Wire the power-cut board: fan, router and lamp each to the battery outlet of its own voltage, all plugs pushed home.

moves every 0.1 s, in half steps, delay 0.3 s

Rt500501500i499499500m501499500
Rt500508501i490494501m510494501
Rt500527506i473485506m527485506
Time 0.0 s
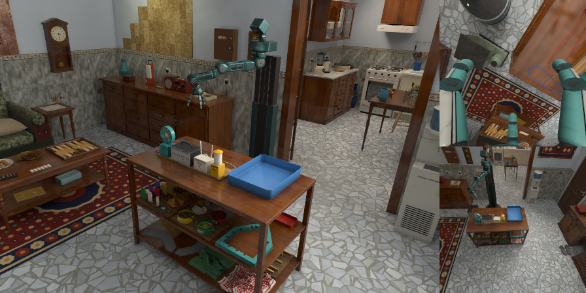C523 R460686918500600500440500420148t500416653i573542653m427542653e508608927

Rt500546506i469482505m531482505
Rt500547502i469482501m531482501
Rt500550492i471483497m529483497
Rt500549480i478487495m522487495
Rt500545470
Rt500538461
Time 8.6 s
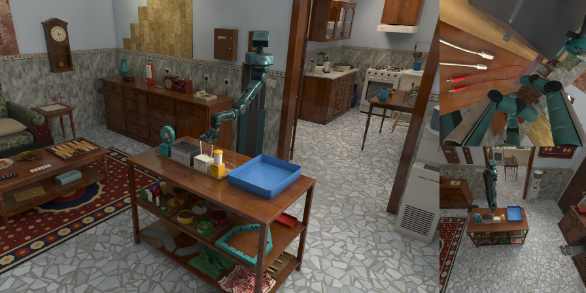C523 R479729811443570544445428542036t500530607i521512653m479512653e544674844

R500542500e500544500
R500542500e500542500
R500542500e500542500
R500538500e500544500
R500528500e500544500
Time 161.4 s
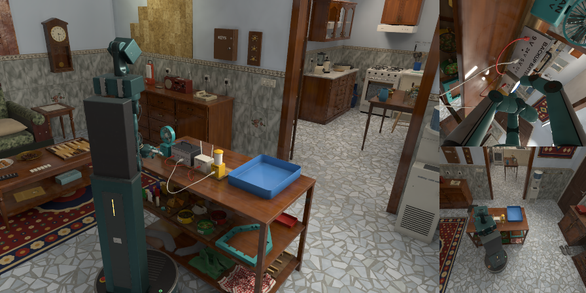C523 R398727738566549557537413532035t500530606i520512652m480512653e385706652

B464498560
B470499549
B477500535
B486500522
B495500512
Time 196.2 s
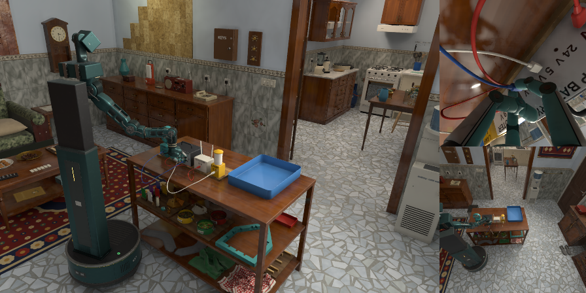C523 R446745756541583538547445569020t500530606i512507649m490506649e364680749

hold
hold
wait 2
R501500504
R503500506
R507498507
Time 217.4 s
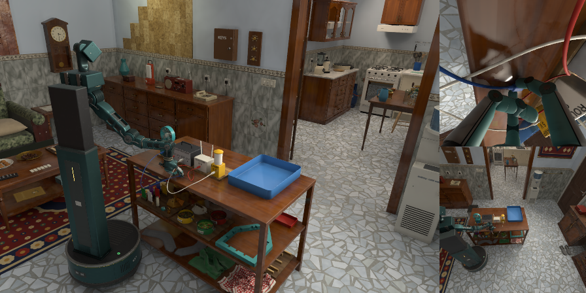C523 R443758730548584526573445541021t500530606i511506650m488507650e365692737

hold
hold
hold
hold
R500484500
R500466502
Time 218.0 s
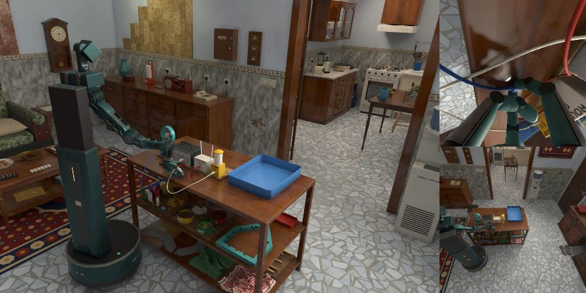C523 R443758730548584526573445541020t500530606i511506650m489506650e365692737

R501446510502496500500
R503436520504492497500
R507436533503482494500
R507446548505474491500
R506462560507470491500
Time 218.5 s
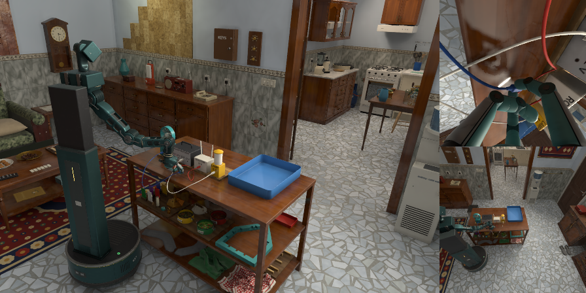C523 R443748732548583529572444542020t500530606i511506650m489506650e364693738

R505476568509468491500
R503486566509470493500
R502492560507476493500
R500496546505482495500
R499498535505486495500
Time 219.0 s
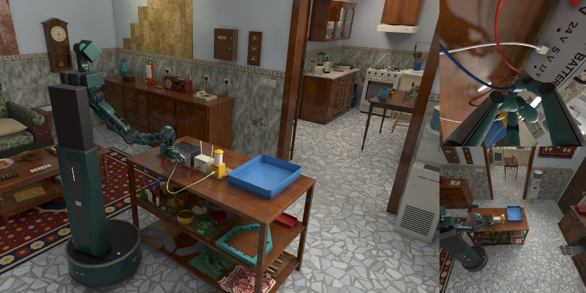C523 R445739748544577545554437555020t500530606i511506650m489506650e364693742

R500498518
hold
R500500500
hold
hold
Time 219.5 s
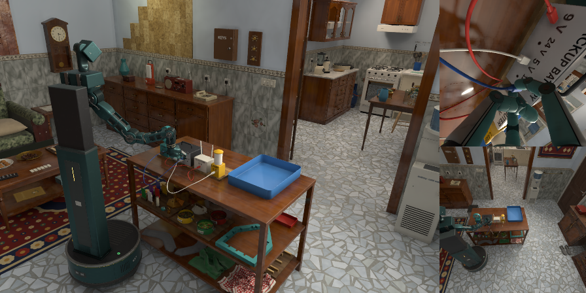C523 R445738756542574552547433558020t500530606i511506650m489506650e364694744

R500508502498500502500
R503516504
R505524507496500503500
R507530507494500503500
R505528507
R503524506498500502500
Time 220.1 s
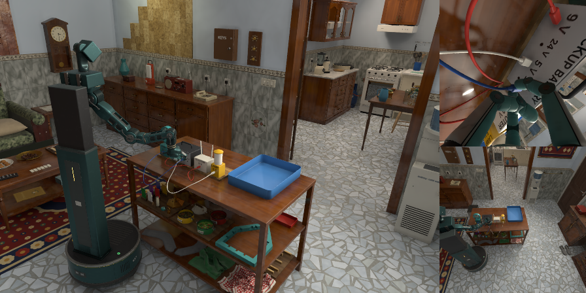C523 R445742757540576551548435559020t500530606i511506650m489506650e365693745

R503518504
R502512502
R502506502
R500502500
hold
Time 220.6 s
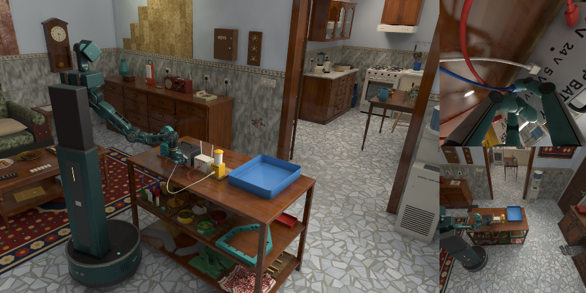C523 R446747758539577550549437560020t500530606i511506650m489506650e366692746

hold
R500500502
R503500506
R507500509
R508498511
R507498509
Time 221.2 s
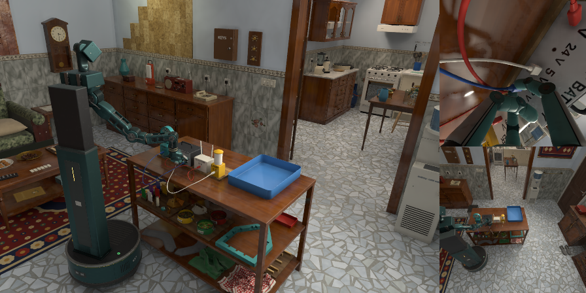C523 R446748758539577550549437560020t500530606i511506650m489506650e367692746

R507500509
R508500511
R510500513
R510500515
R512502516
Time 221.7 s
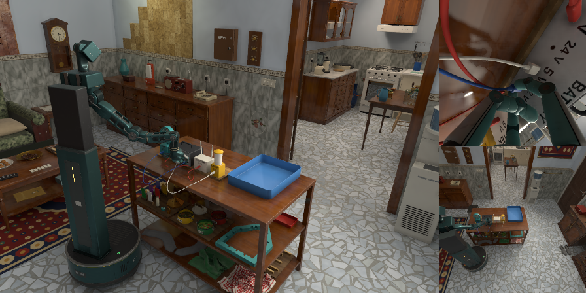C523 R448748760539578549549437560020t500530606i511506649m489506649e368690747

R515502518
R515500522500498498500
R517500524
R520502528
R520502528
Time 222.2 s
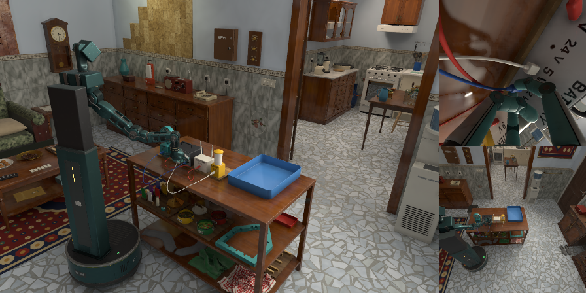C523 R448748760539578549549437560020t500530606i511506649m489507649e369689747

R515502522
hold
hold
R505500507
R495500497
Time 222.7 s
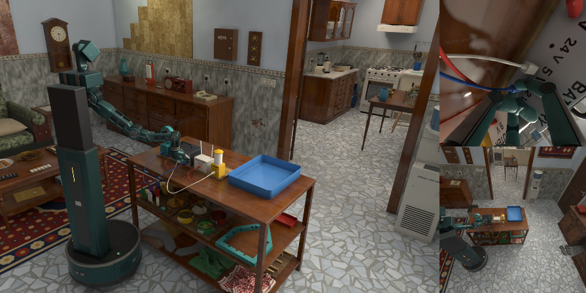C523 R449748761539578549549437560020t500530606i511506649m489506649e370688748

R493500495
R494500497
hold
R495500497
hold
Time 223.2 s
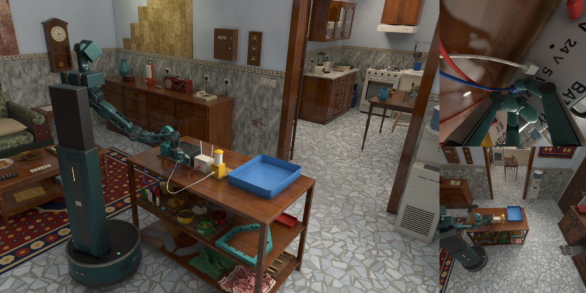C523 R449748761540577550548437561020t500530606i511506649m488507649e368690747

Ri493496494m507496495
Ri512507498m487508499
Rm488507497
R496500499i512507497m488507497
Ri506504502m496503501
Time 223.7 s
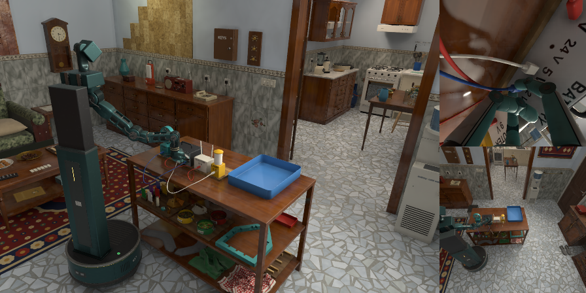C523 R449748761539577550548437561023t500530606i512507648m487508649e369690747

Ri499499504m503499504
Ri495497504m507496504
Ri494497504m506497504
hold
hold
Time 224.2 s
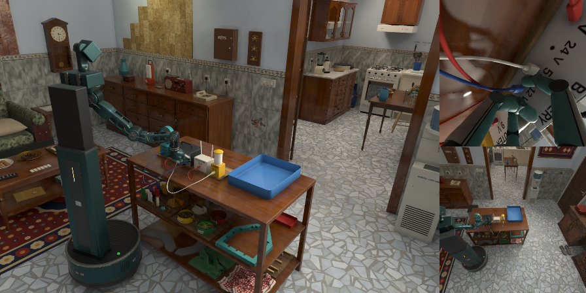C523 R448748760539577550548437561036t500530606i521512650m479512650e368690747

R495480495
R490462487
R483448478499500494500
R476444471498500486500
R469442462495500478500
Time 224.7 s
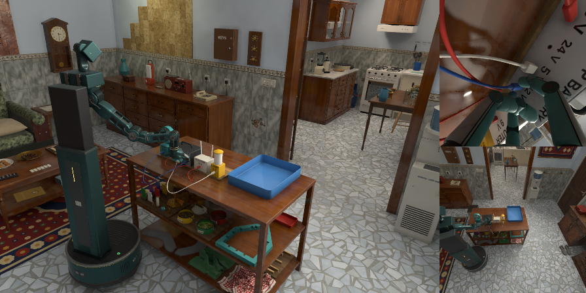C523 R447744759539577550548437561030t500530606i517510652m482510652e367691746

R461444455492500473500
R457442449492500471500
R457440449494498469500
R464448459494498473500
R474462469495500480500
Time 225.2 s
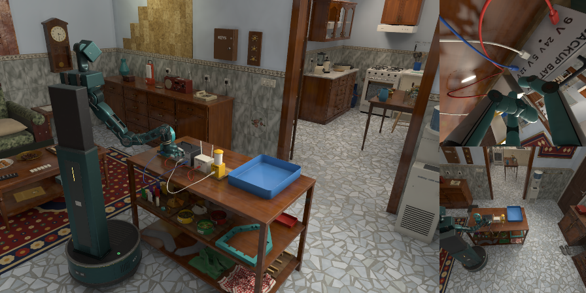C523 R439729749554571546536432564030t500530606i517510652m482510652e354702743

R488480484499500490500
R497494494
hold
hold
R500500500t500496511i511506500m489506500
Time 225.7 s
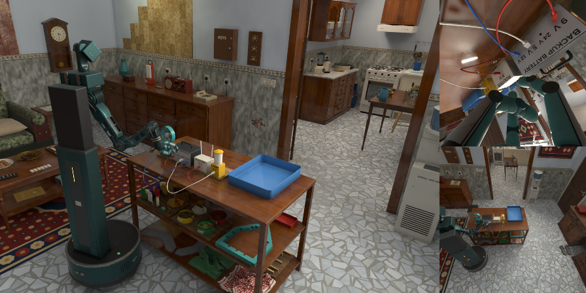C523 R433720742564563544525429566030t500530606i517510652m482510652e347706741

Rt500481532i520511501m480512501
Rt500466540i530517504m470517504
Rt500472524i530517502m470517502
Rt500470516i527516500m473515500
Rt500456515i522513498m478513498
